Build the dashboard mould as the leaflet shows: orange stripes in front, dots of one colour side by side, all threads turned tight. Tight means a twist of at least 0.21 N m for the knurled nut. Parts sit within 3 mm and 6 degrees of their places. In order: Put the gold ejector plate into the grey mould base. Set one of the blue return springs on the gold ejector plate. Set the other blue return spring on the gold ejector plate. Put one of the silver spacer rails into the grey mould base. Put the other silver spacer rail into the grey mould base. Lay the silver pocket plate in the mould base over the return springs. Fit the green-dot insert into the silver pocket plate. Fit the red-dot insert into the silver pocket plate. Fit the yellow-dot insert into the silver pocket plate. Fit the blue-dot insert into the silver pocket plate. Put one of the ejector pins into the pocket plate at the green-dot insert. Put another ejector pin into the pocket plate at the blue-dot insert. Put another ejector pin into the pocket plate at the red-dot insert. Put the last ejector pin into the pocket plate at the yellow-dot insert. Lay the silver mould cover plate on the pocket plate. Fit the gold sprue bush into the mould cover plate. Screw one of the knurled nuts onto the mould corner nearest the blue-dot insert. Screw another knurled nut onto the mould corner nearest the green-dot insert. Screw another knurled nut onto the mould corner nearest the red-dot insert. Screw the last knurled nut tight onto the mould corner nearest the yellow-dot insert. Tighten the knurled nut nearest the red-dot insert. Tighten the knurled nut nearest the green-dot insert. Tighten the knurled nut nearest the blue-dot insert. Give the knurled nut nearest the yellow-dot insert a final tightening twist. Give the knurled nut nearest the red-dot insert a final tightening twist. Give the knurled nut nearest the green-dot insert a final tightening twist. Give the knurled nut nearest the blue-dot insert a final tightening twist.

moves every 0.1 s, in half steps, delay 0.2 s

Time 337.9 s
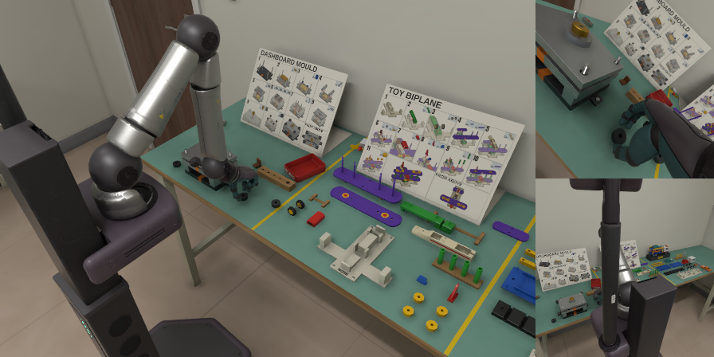C539 R464727517503600504548495588033t515523625i524570626m506571625r490540566l479539560e455589495

Rt500505500i500494500m500495500
Rt500505500i500499500m500495500
Rt500502499i500498499m500500499
Rt501508498i499495499m500497499r500500499l500500499
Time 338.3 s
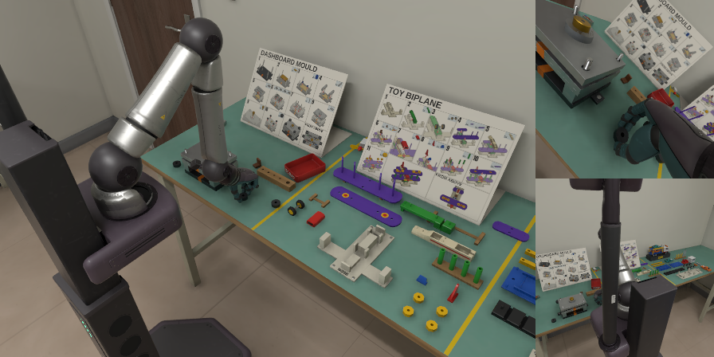C539 R464728517503600504548495588025t515526625i524565626m506566625r490540566l479539560e456591496

Rt501514496i499491498m500494498r500500497l500500497
Rt502516496m500493498l501500497
Rt502516495i499491497m500493497r500500497
Rt502516495m500493497r500500497l501501498
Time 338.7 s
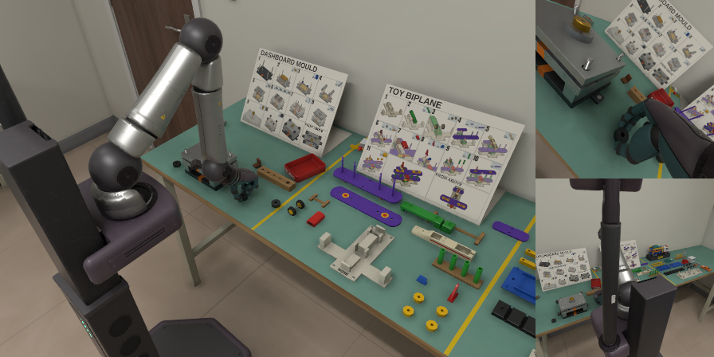C539 R464728517503600504548495588022t515528624i524564626m506565625r490540563l479539557e456591496

Rl500500498
Rt501517495m500493497r500500497l500500498
R500480497i498491497m500492497l500500498
R498448499r500501497l500501498
R496408502500502500500l500501498
R489374504500508500500
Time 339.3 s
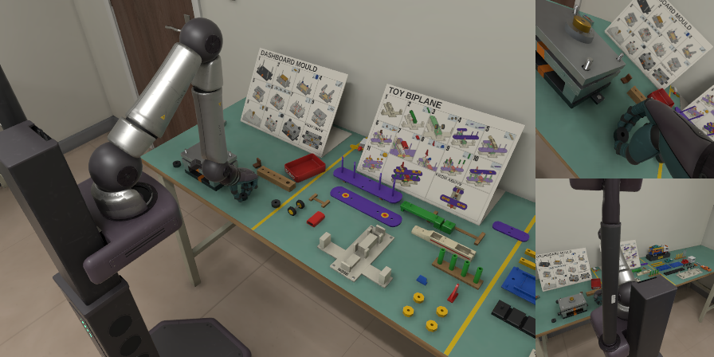C539 R464728517503600504548495588021t515528624i524563625m506565625r491540559l479540554e456591496

R480370510500520500500t502518495r499501499l500501498
R467390518500534500500
R457418525500544500500
R454434528500548500500r500501499
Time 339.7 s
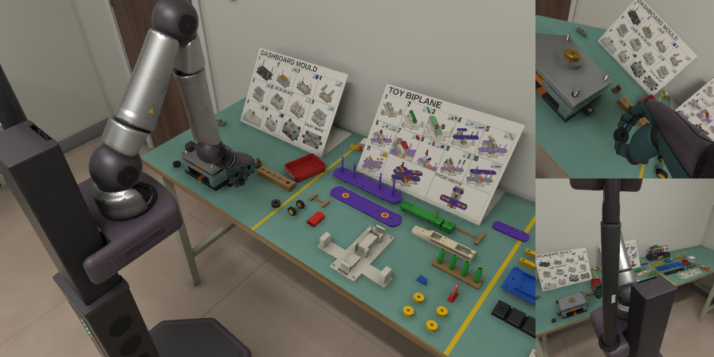C539 R463710518503600504551495586022t515528624i524563625m506565625r490541557l478541552e443573485

R450454530500548500500
R449472529500546500500
R449490529500544500500
R450496530500542500500e379514535
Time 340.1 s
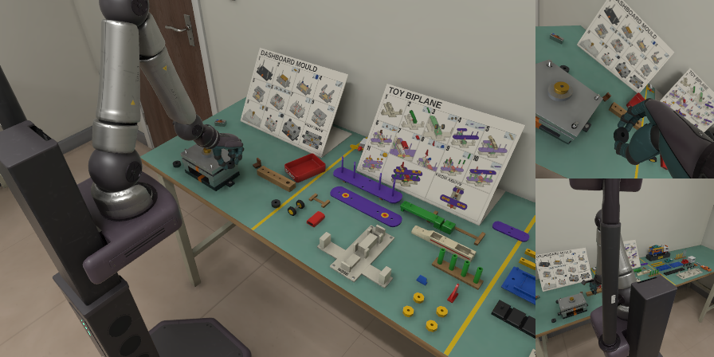C539 R456698523504600503572495570022t515528624i524563625m506565625r490542556l478541551e420563483

R449500532500542500500e378522534
R445510537503542500500e390532538
R443526537503544500500e427536545
R453530527500538500500e466530539
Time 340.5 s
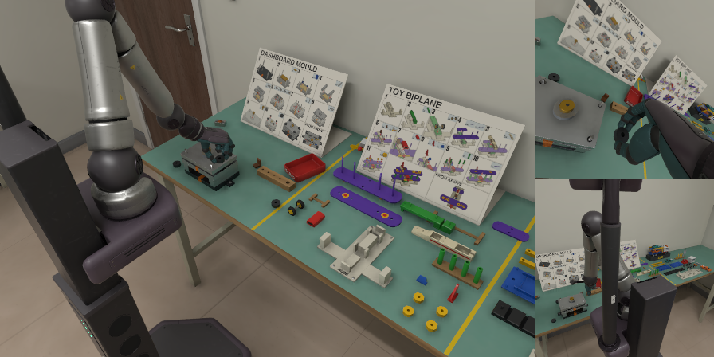C539 R447697528504600502587495550022t515528624i524563625m506565625r490542556l478541551e400565488

R470520513
hold
hold
R500500497
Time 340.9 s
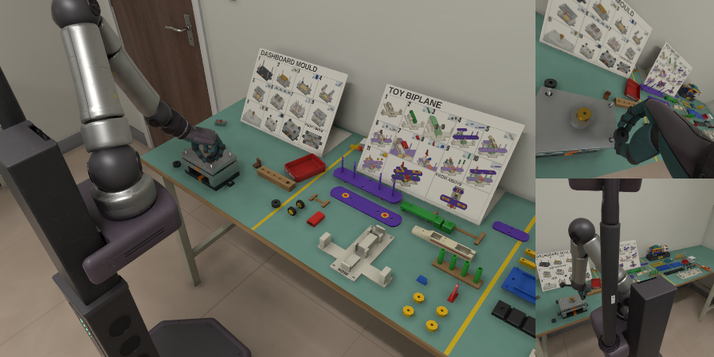C539 R439701534505600501595495530022t515528624i524563625m506565625r490542556l478541551e391570494

hold
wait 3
R501502498
R501504498501502498500
R501508498
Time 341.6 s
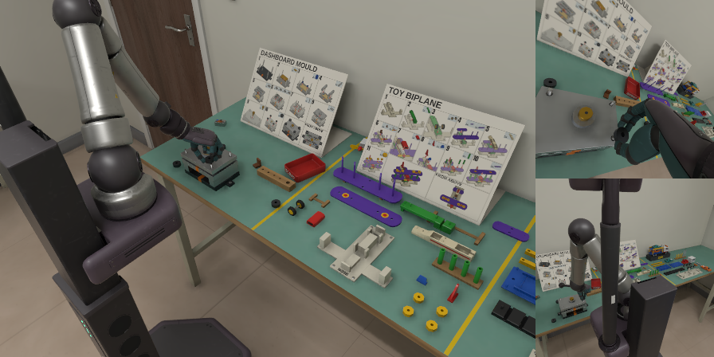C539 R439701534505600501596495529022t515528624i524563625m506565625r490542556l478541551e391570495

R501512498
R501514498
R501514498
R500514497
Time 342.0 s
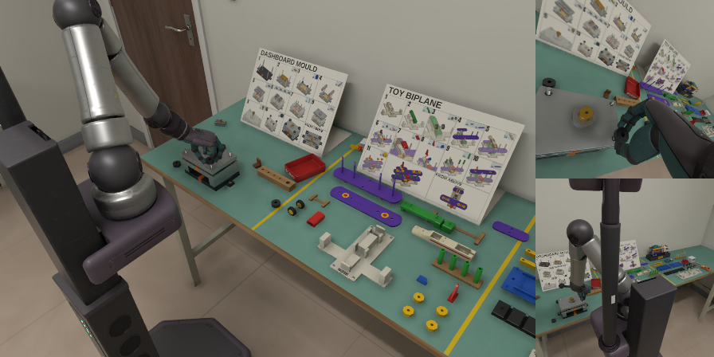C539 R439703534505600501596494528022t515528624i524563625m506565625r490542556l478541551e390571496

R500514497
R500512497
hold
hold
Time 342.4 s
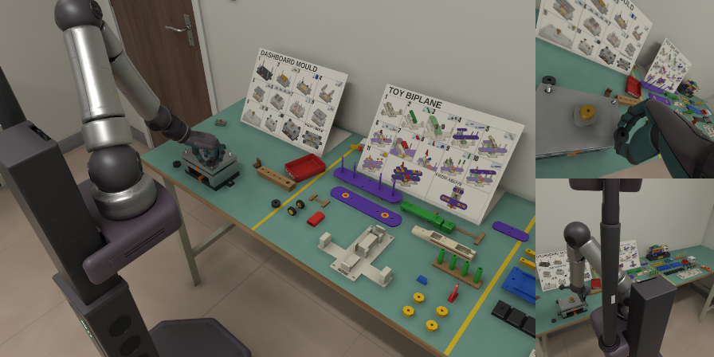C539 R439705534505600501596494528021t515528624i524564625m506565625r490542556l478541551e389573499

hold
Rt502515496i498492498m500492497
R500498497t501506499i499496499m500497499
Rt500499500i500501500m500501500
Rt500497500i500503500m500503500
R506500499t500496500i500504500m500504500
R510500503500500503500t500494500i500507500m500506500r500500503l500500502
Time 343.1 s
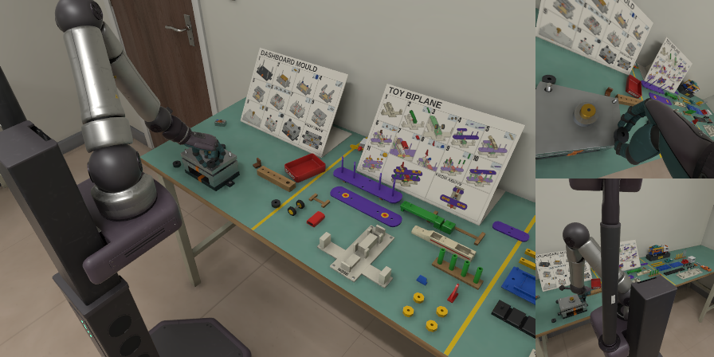C539 R439706534505600501596494528024t515527624i524565626m506567625r490542556l478541551e389574500

R517500517t500496500m500504500r500499504l500499503
R519498531r500497504l501498506
R532498534t501500500i500501500r500499505
R548498526r500499505l500500503
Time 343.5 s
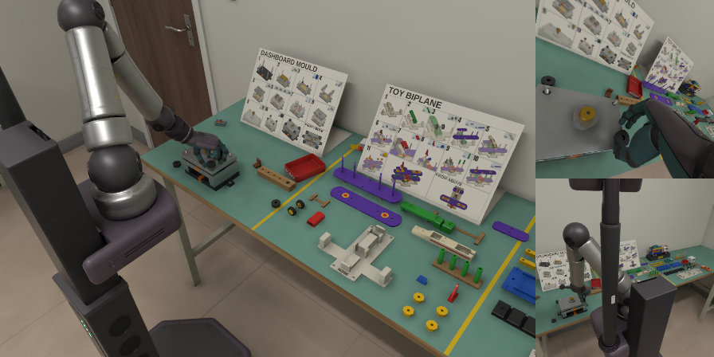C539 R440706536504600501596496528038t514520624i524572626m506572625r490542559l478541553e390574500

R556500504t502506500r500500504l500500502
R554500480t500508499l500500502e506508512
R533500459t496508499r500500502
R506498448t494505499r500500501
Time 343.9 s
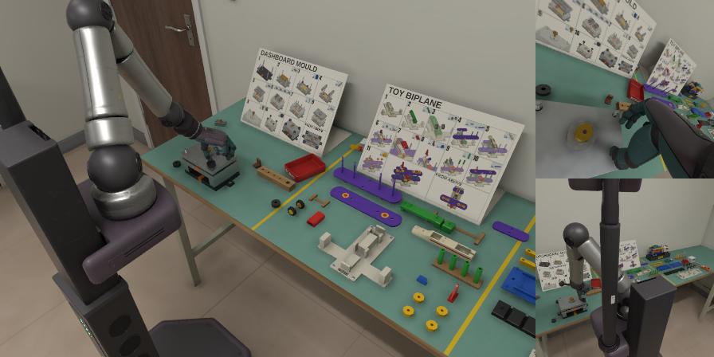C539 R447706540504600501596496528040t520518625i524573626m506573625r490540565l478540558e394575503

R474498451t493501500
R452500464t494497501
R444502488t495493501
R446502512t498489502
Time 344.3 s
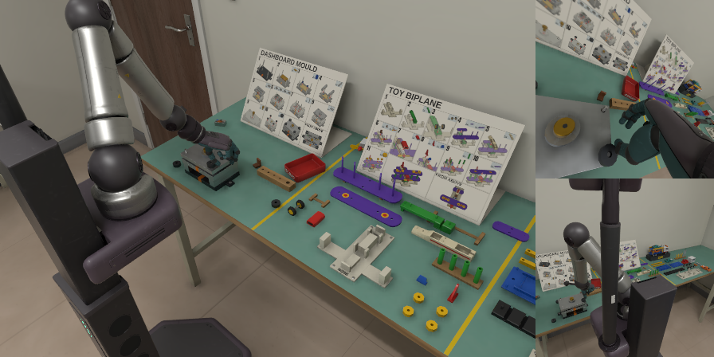C539 R449706533504600501596496528027t515531623i524573626m506573625r490540566l478540559e393575502

R468502536t502488502
R493500547t506491501
R526500542t508496501
R547498527t506500500e517512517
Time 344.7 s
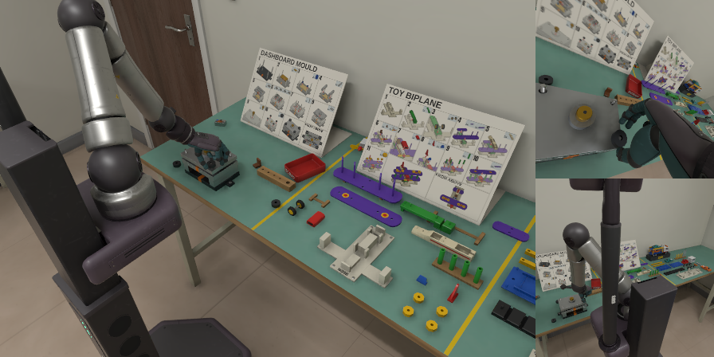C539 R441706535504600501596496528039t509519625i524573626m506573625r490540566l478540559e390574501

R555498503t504503500
R550498480t501507499
R530498460t497509499
R505500446t493509499
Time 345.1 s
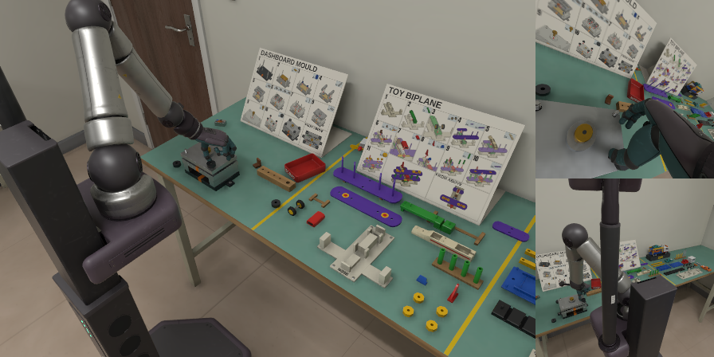C539 R447706540504600501596496528045t521513625i524573626m506573625r490540566l478540559e393576503

R475500449t491504500
R451502462t490498500
R441502489t493493501
R444502511t497488502
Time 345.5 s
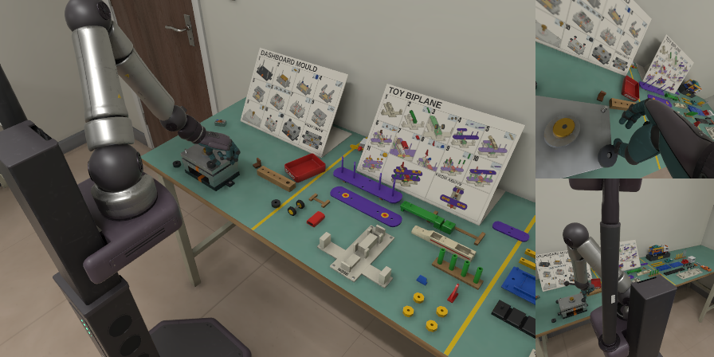C539 R449706533504600502596495528027t516531623i524573626m506573625r490540566l478540559e393575502

R467502535t501488502
R493500547t505491502
R524500542t508497501
R547500527t506501500e516512519
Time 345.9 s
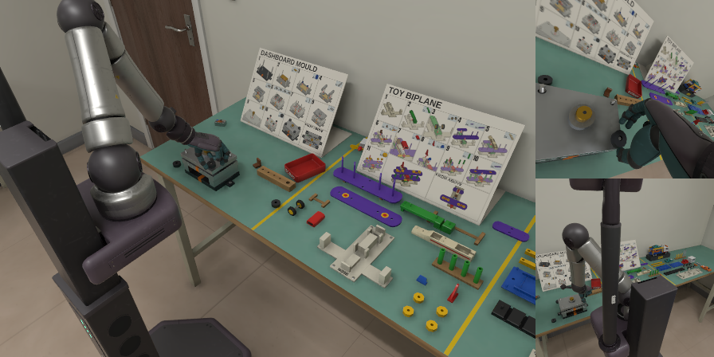C539 R441707535504600501596495528040t508518624i524573626m506573625r490540566l478540559e389575501

R555500503t504504500
R550498480t501507499
R530498460t498509499
R506498445t494508499
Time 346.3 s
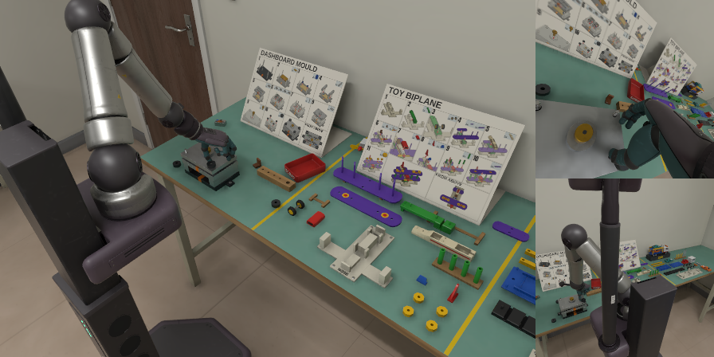C539 R448707540504600501596496528043t522515625i524573626m506573625r490540566l478540559e392576504

R474500448t491504500
R451500462t490498500
R441502489t493493501
R443502513t497489502
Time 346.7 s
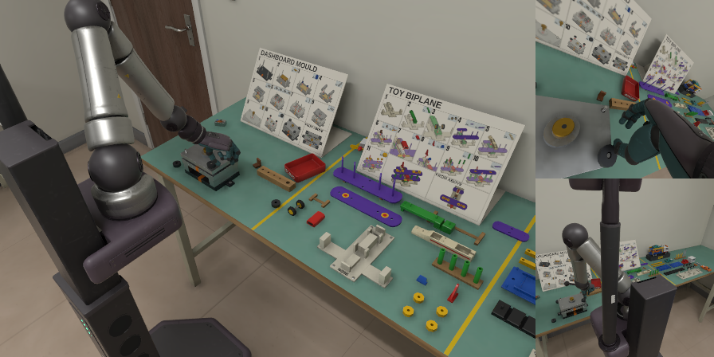C539 R449706533504600502596495528027t516531623i524573626m506573625r490540566l478540559e392576503

R467502535t501489502
R493502547t505492502
R525500541t508497501e510512517
R545500526t507501500e516512519
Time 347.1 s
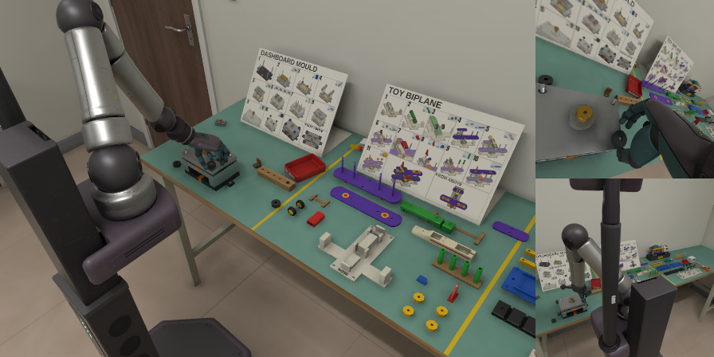C539 R441707535504600501596495528040t508518624i524573626m506573625r490540566l478540559e389575501

R555498503t505506500e512510514
R551500481t502509499
R531500461t498511499
R505500446t494509499
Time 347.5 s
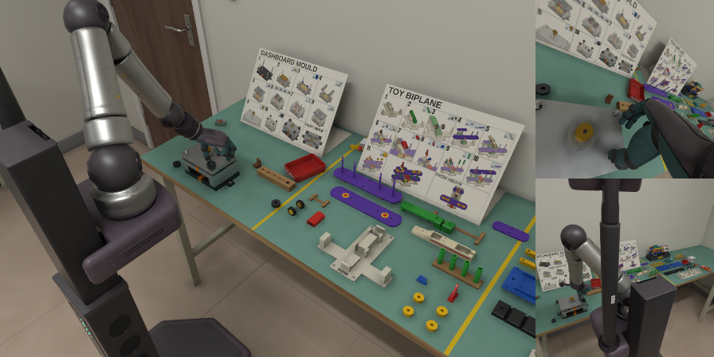C539 R447707540504600501596496528045t520513625i524573626m506573625r490540566l478540559e391577504

R474500448t491504499
R451500462t491498500
R441500489t493493501
R443502513t497489502
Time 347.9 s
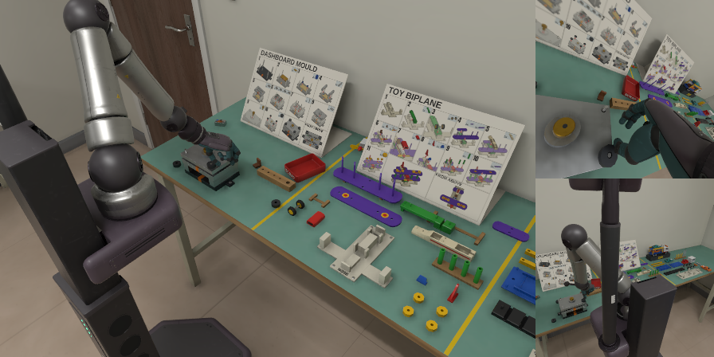C539 R449707533504600501596495528027t517531622i524573626m506573625r490540566l478540559e391576503

R467502535t501488502
R493500547t506491502
R525500541t508496501
R547498527t508501501e517512517
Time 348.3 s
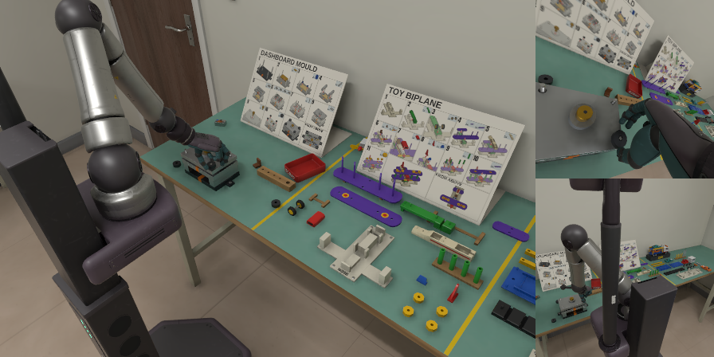C539 R441707535504600501596496528039t507519624i524573626m506573625r490540566l478540559e388575501

R553498502t505505500
R551498481t502509500
R530498460t498511499
R505500446t494509499
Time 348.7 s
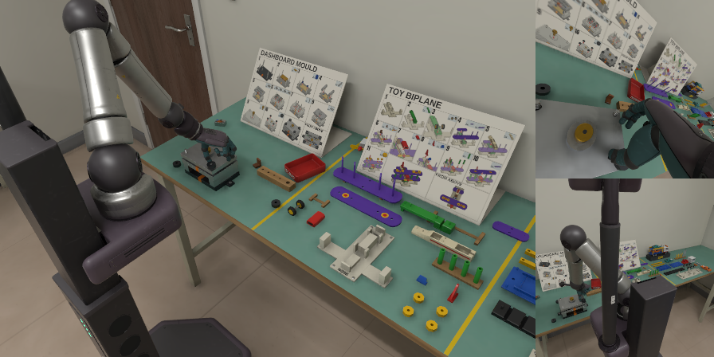C539 R447707540504600501596496528045t521513625i524573626m506573625r490540566l478540559e390577504

R472500450t492504499
R452500464t492499500
R441500489t493494501
R444502511t497488502
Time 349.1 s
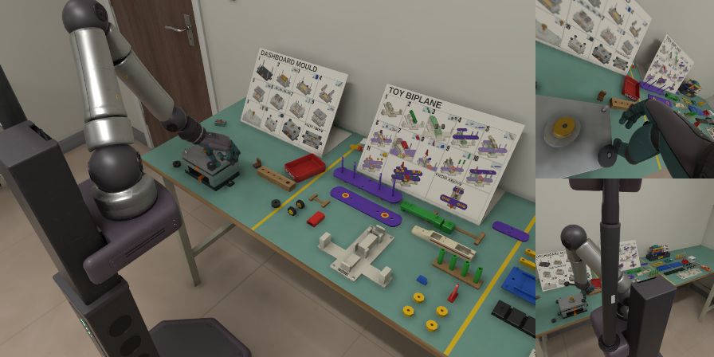C539 R449707533504600501596495528027t517531623i524573626m506573625r490540566l478540559e390577503

R465502534t501486502
R490500547t507488502
R522500544t509494501e513510517
R543498532t509501501
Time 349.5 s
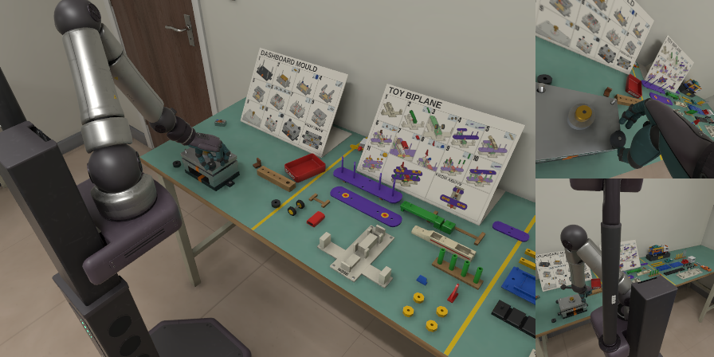C539 R441707535504600501596495528039t506519624i524573626m506573625r490540566l478540559e387576501

R542498521t505504500
R525496513t502506500
R511496508t499507500
Rt498504500
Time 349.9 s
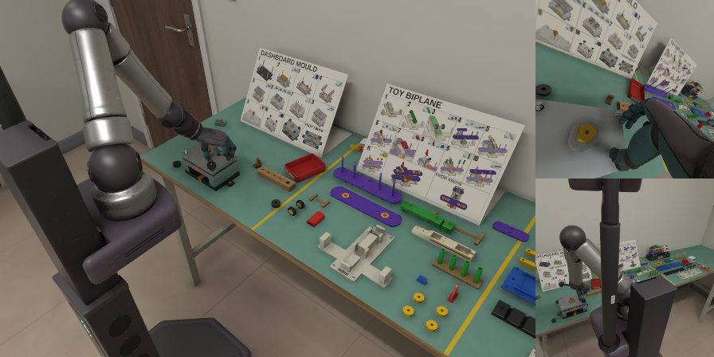C539 R447707541504600501596496528042t518516625i524573626m506573625r490540566l478540559e390577504

Rt497502500
hold
hold
R497472508500496500500t500498500i499503500m500503500
R495450524500492500500
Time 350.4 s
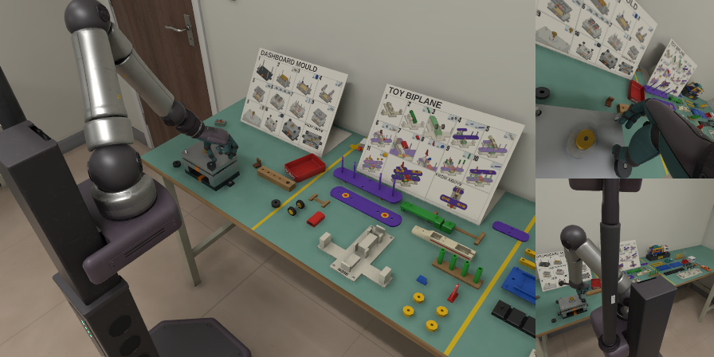C539 R448707542504600501596496528037t515521625i524573626m506573625r490540566l478540559e391577504

R489442562500482500500i500502500
R483456597500472500500
R478474628500462500500
R475488641500456500500e525522531
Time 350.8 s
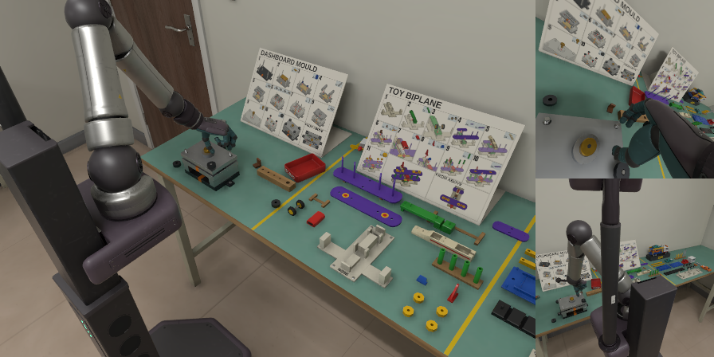C539 R446700548504600501594496534042t515519625i524575626m506575625r490540566l478540559e395573500

R475504645502454501500e523538547
R477524642502452501500
R479556626502456501500
R483582604503460500500
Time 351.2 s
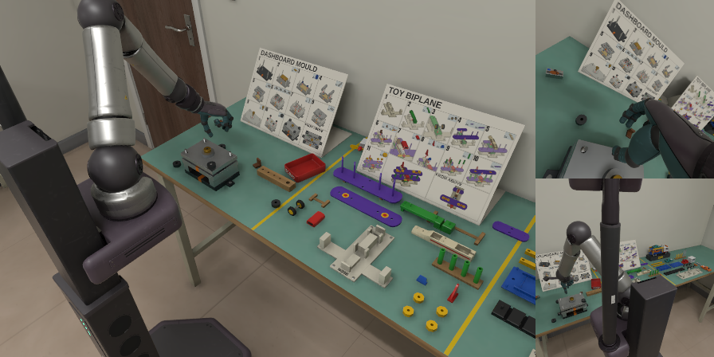C539 R442698572504600502583496556042t515519625i524575626m506575625r490540566l478540559e400575503

R486596569503474500500e466596577
R491590538e450590565
R495562514e458564541
R499532502500498500500e472536521
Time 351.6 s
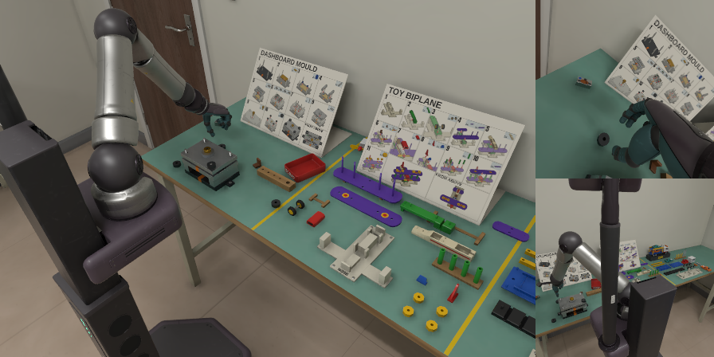C539 R440711589503600503570496572042t515519625i524575626m506575625r490540566l478540559e401588516

Re487514508
hold
hold
hold
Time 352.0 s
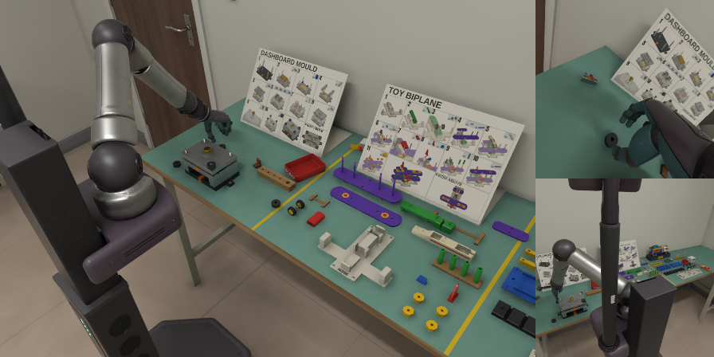C539 R439717590503600503569496573042t515519625i524575626m506575625r490540566l478540559e395596521

hold
R500518497
R500538497e473542520
R500552497e472552524
R501552498t500507500i500494500m500495500e483548523
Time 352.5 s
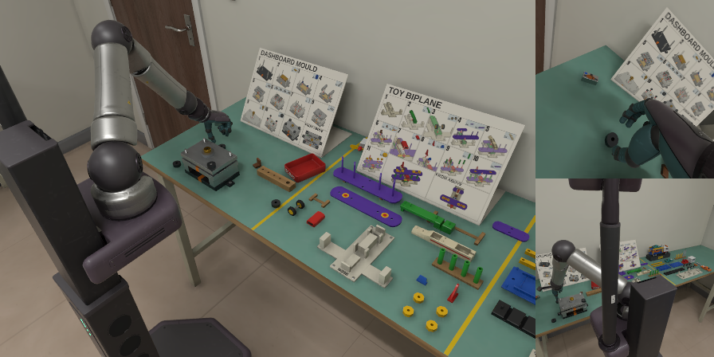C539 R439719590503600503568496573042t515519625i524575626m506575625r490540566l478540559e395596521

R502540497e500534517
R500528497t500506500i500494500m500495500e509522512
R500514497t500506500i500494500m500495500e510512507
Rt500505500i500494500m500495500e505506504
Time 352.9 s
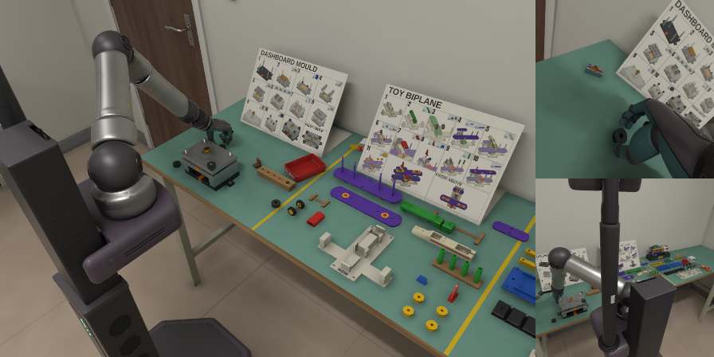C539 R439727590503600503568496573031t515525625i524570626m506571625r490540566l478540559e391604525

Rt500506500i500494500m500495500
R500500497t500500499i500493500m500499500
Rt500505498i499497499m500498499
Rt501513496i499495498m500495498r500500498l500500498
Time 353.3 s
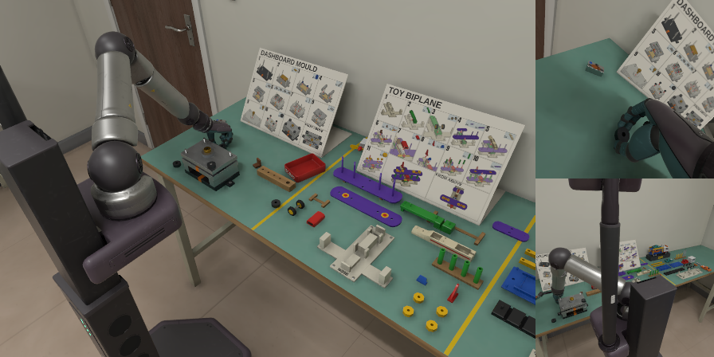C539 R439728590503600503569496573023t515528625i524564626m506567626r490540566l478540559e393605525

Rt502518495i499495497m500493497r500500497
Rt501514496i499495498m500495498r500500497l501500497
Rt501513497r500500497
Rm500494498r500500497l501501498
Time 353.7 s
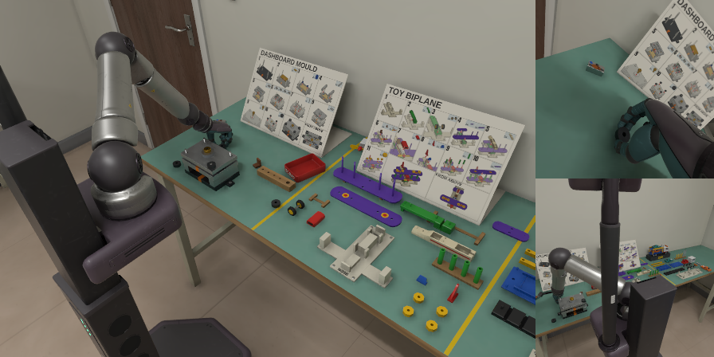C539 R439729590503600503568496573021t515530624i524563625m506567625r490540564l478540557e393605525

Rr500500497l500501498
Ri499494498r500500497l500500498
Rt501513496i499493498m500493498l500500498
Rt501514496r500501497l500501498
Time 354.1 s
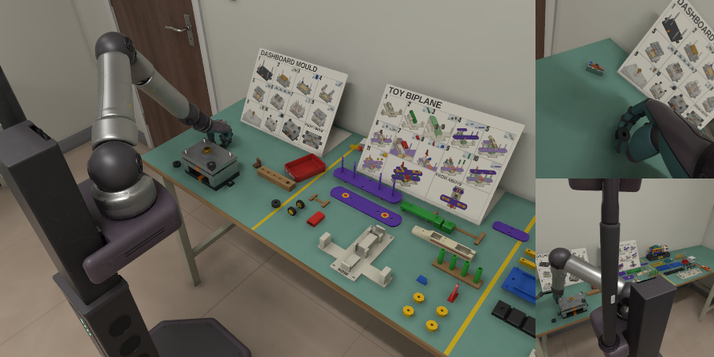C539 R439729590503600503568496573021t515530624i524564625m506567625r490540560l479541554e393605525

R502500494l500501498
hold
Rt501515496m499492497r499501499l500501499
hold
Rr500502499
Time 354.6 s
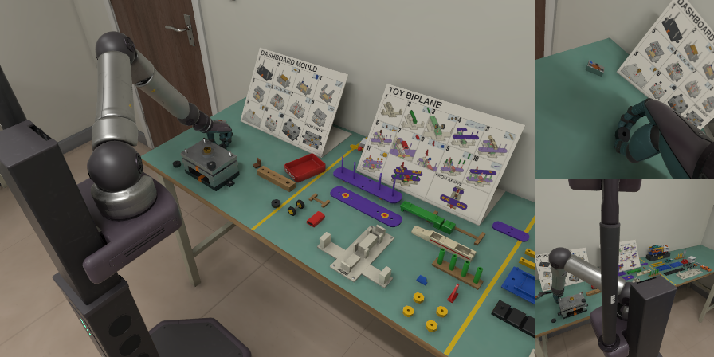C539 R439729590503600503568496573021t515530624i524563625m507567625r490541557l478541552e393605525

hold
Rt501516495i498492498
R500484497e486494495
R500458497m500491497e486474485
R498422496
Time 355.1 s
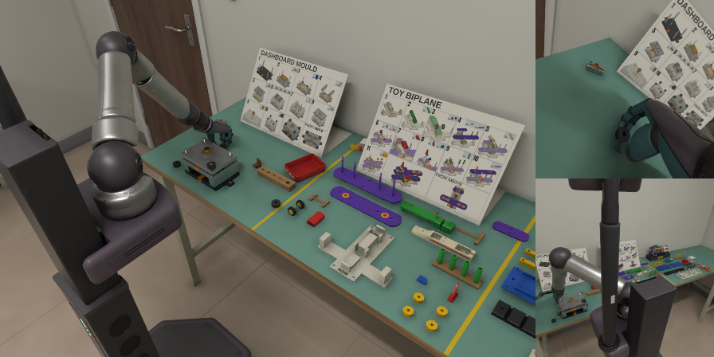C539 R439729590503600503568496573020t515530624i524564625m506567625r490543556l478542551e393605525

R498388493
R494370481
R485362467
R468384446e519398414
